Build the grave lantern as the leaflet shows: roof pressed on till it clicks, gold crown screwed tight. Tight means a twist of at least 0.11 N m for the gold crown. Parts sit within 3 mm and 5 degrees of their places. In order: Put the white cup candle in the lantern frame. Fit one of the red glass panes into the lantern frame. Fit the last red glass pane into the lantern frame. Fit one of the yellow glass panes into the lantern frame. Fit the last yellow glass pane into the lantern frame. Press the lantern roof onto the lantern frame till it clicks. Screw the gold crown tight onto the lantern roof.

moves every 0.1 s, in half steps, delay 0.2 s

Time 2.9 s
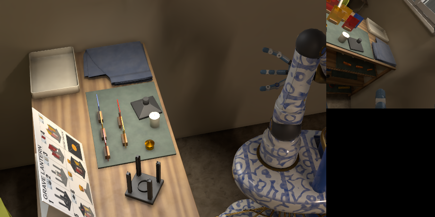C547 R592806590402506516514476596142t500418647i571541647m429541647e613740545

hold
Rt500506500i495497500m505497500
R500498500t500512500i490494500m510494500
Rt500511500i490494500m510494500
Rt500509499i491495499m509495499
Rt500506500i491495500m509495500
Rt500505500i490495500m510495500
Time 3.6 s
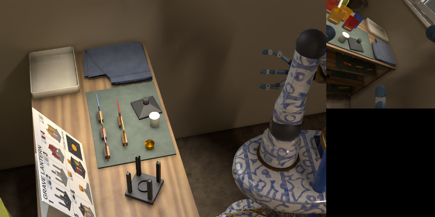C547 R592806590402506516514476596124t500430647i561535647m439535647e613740545

Rt500506500i490494500m510494500
Rt500507500i490494500m510494500
Rt500508500i490494500m510494500
Rt500508500i490494500m510494500
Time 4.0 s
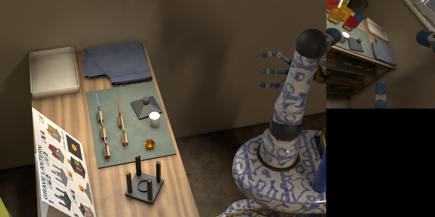C547 R592806590402506516514476596102t500437647i550529647m451529647e613740545

Rt500508500i490494500m510494500
Rt500508500i491495500m509495500
Rt500509500i495498500m505498500
Rt500510500i496498500m504498500
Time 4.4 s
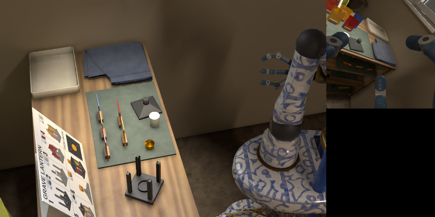C547 R592806590402506516514476596078t500447647i538522647m462522647e613740545

Rt500511500
Rt500506499i489493497m511493497
Rt500501500i499499500m501499500
Rt500502500 B502499500
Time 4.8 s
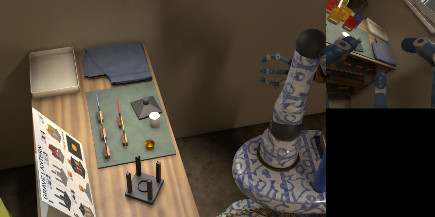C547 R592806590402506516514476596063t500459647i533520647m467520647e613740545

B509492500
B520482500
B530472500
B536467500
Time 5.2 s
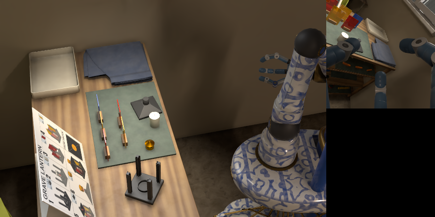C547 R590805592402506516515476596059t500461647i532518647m468518647e612740546

B537467500
B533471500
B525478500
B513489500
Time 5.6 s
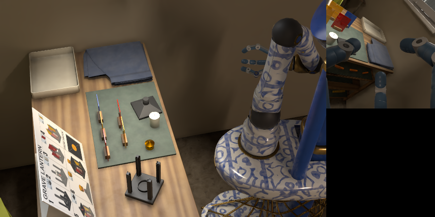C547 R574806606402507516514476596059t500462647i532519647m468519647e597740559

hold
hold
hold
hold
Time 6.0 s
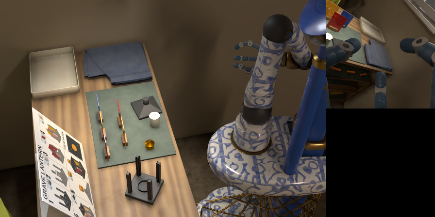C547 R569806609402506516514476596059t500462647i532519647m468519647e590740564

hold
hold
R500492500e500492500
R500476500e500476500
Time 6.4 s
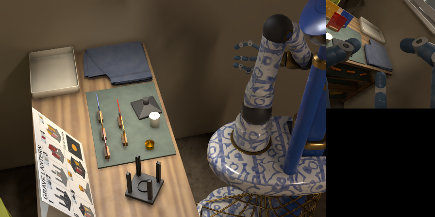C547 R569806609402506516514476596059t500462647i532519647m468519647e590740564

R500462500e500462500
R500456500e500458500
R500458500e499458502
R500470500e501466505
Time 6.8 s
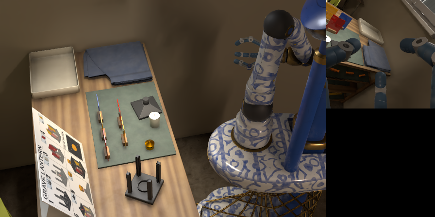C547 R569800609402506516514476596059t500462647i532519647m468519647e590735564

R499486502e501482505
hold
hold
hold
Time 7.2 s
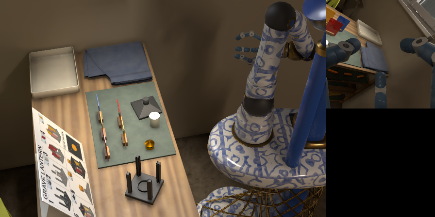C547 R570794610402506517515476596059t500462647i532519647m468519647e591728565

hold
R498502499498498499500
R489512496494492494500
R471528490485482486500
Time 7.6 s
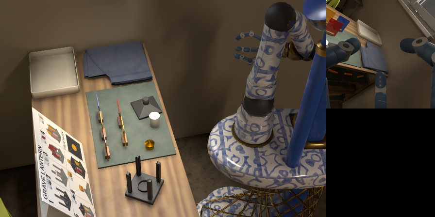C547 R569794610402507516514476596059t500462647i532519647m468519647e590728565

R458548481476470474500
R448568471470458461500
R446586462469450446500
R450598458476446432500
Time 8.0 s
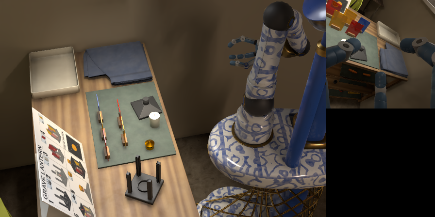C547 R562803606402521497495489599059t500462647i533519647m468519647e589728565

R461602465489444421500
R468598479506446417500
R468588499527448420500
R453572523546450432500
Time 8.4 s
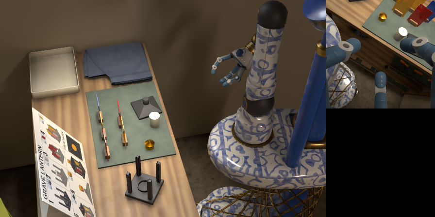C547 R552826596434562457457516589060t500462647i533519647m467519647e585728567

R428550538562452448500
R395528542570456470500
R367506527568458492500
R350488505561462511500
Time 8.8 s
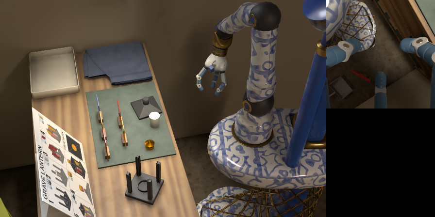C547 R543840600482592466436515575060t500462647i533519647m467519647e579728565

R348476481550464521500
R364468462537468527500
R392470454526476527500
R429478462515484521500
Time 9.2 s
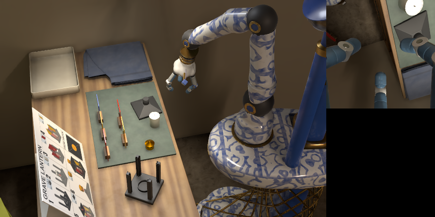C547 R509839601482598507416481550060t500462647i533519647m467519647e576728560

R464488478507490511500
hold
hold
hold
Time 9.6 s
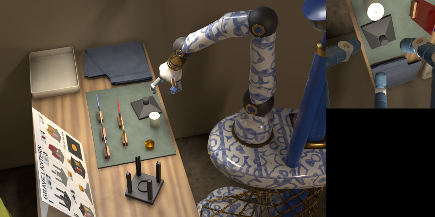C547 R495835594469594514414466538060t500462647i533519647m467519647e576728558

hold
hold
hold
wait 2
R489514496
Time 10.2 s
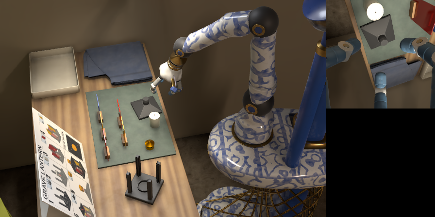C547 R496835594469594514414466539060t500462647i533519647m467519647e576728558

R477532488500498500500
R474562489500494500500
R480584490499494502500
R486588492499494502500
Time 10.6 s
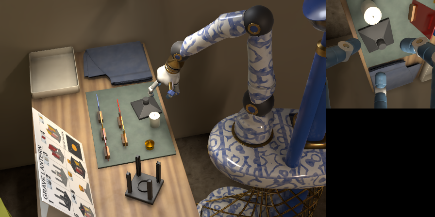C547 R492840593469594514414466538060t500462647i533519647m467519647e572728560

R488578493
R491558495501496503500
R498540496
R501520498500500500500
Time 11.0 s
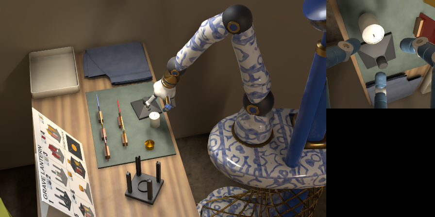C547 R489858591468594512413466535060t500462647i533519647m467519647e558732568

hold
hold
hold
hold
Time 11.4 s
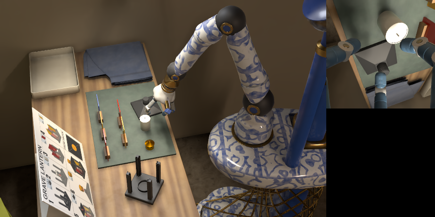C547 R489862591468594512413466534060t500462647i533519647m467519647e553734569

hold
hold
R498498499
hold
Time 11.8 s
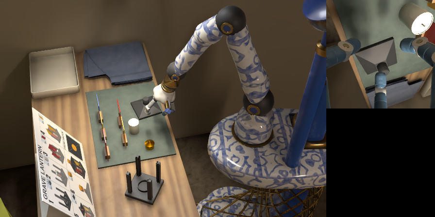C547 R489862591468594512413466534060t500462647i533519647m467519647e553734569

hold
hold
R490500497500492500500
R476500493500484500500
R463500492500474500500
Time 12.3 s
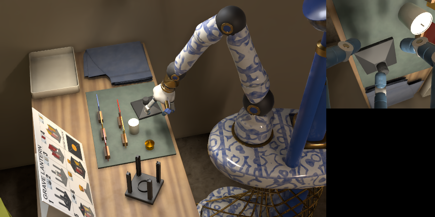C547 R489861591468594512413466534060t500462647i533519647m467519647e553734569

R453498488500468500500
R450498486500466500500
R449498483500464500500
R453500485500466500500
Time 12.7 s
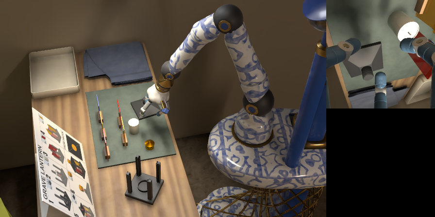C547 R482861588467594507408466518060t500462647i533519647m467519647e551736574

R460500490502472501500
R470500491499480502500
R481498493499486502500
R489498498
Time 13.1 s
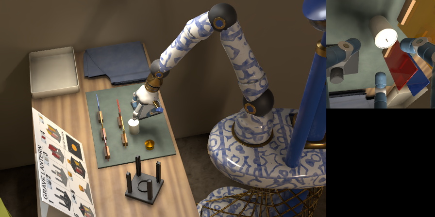C547 R472861585466594499406466495060t500462647i533519647m467519647e547740581

hold
hold
hold
R495520497
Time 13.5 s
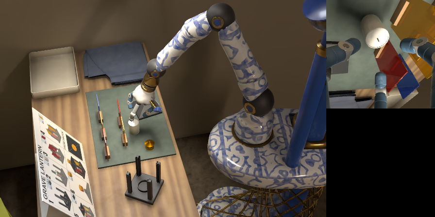C547 R469861584466594496407465490060t500462647i533519647m467519647e546741583

R490542494
R487550494
R490548497
R497542498500498500500
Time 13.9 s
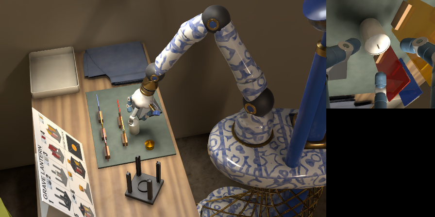C547 R467867583466594496407466490060t500462647i533519647m467519647e543744584

R498534499
R500518500500500500500
R500506500
hold
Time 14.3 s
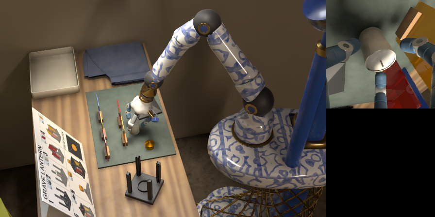C547 R466876583466594496407466489060t500462647i533519647m467519647e536749585

hold
Rt500503500i497498500m503498500
Rt500505500i495497500m505497500
Rt500505500
Rt500505500i495497500m505497500
Rt500505500i495497500m505497500
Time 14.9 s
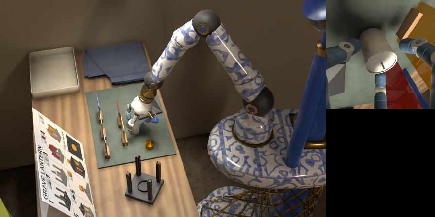C547 R466876583466594496407466489055t500464647i531517647m469517647e535749585

Rt500505500i495497500m505497500
Rt500505500i495497500m501500500
Rt500499500i495497500
Rt500504499i495497498m506496498
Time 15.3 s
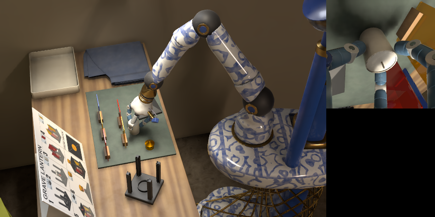C547 R466876583466594496407466489044t500469647i526515647m474515647e535749585

Rt500508497i490494495m513492495
Rt500512496i488493494m516491494
Rt500513495i486493493m516491493
Rt500514495i485492493m517490492
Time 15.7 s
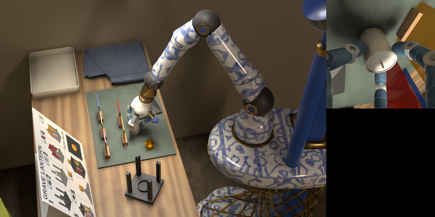C547 R466876583466594496407466489040t500470647i523513646m475514647e535749585

Ri484492493m518489492
R500496500
R501476498
R501454494500502500500
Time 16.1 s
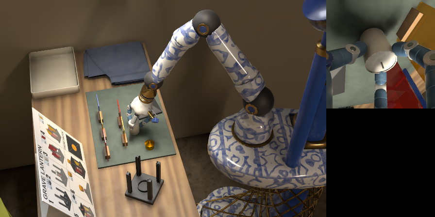C547 R466876583466594496407466489039t500471646i523512646m475514647e535749585

R505440468500508500500
R510434441501512498500
R511432420501516498500
R513434412498518499500
